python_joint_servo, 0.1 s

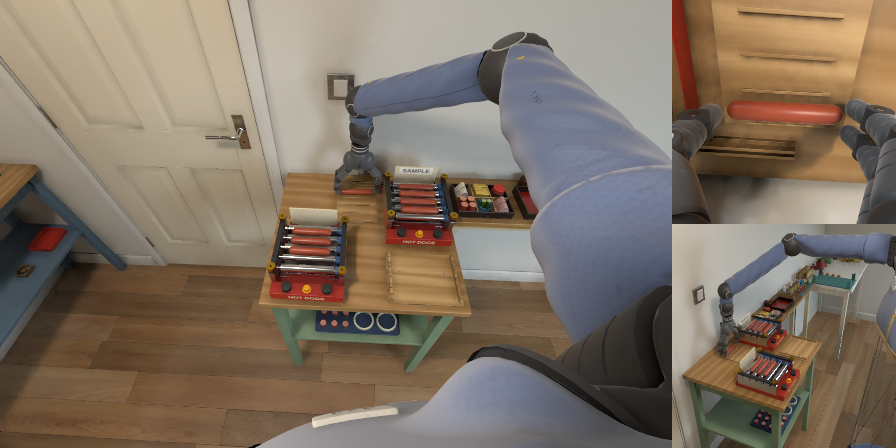R joints 86 34 -120 66 -59 10 57, 904 -384 40, -1 0 -100, 36 93 0, 127, tips 0 -76 177, 15 73 179, -15 74 179. Torso joints 878. Base. Head -19 51. Camera 131 -32 868, 59 -20 -78, -33 -94 0
arm.servo_j([1.507, 0.589, -2.102, 1.151, -1.028, 0.168, 0.993])
arm.gripper.move(0.127)
arm.move_thumb(0.000, -0.076, 0.177)
arm.move_index(0.015, 0.073, 0.179)
arm.move_middle(-0.015, 0.074, 0.179)
torso.move(0.878)
base.move(0.000, 0.000, 0.000)
head.move(-0.333, 0.887)

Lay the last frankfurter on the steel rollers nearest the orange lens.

arm.servo_j([1.494, 0.583, -2.107, 1.139, -1.014, 0.167, 0.992])
arm.gripper.move(0.126)
arm.move_index(0.015, 0.073, 0.178)
arm.move_middle(-0.015, 0.074, 0.178)
